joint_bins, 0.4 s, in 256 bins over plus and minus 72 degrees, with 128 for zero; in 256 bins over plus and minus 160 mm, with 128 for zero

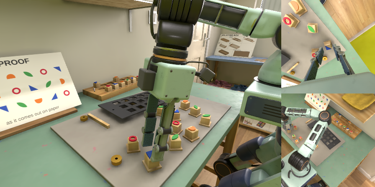R joints -11 74 88 117 -85 77 64, 207 436 68, 7 14 -99, -89 45 0, 41. Torso joints 318. Base. Camera 27 672 301, 63 -69 -36, -74 -67 0

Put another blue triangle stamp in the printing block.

127 132 124 129 123 126 130 75 129 128 128 128
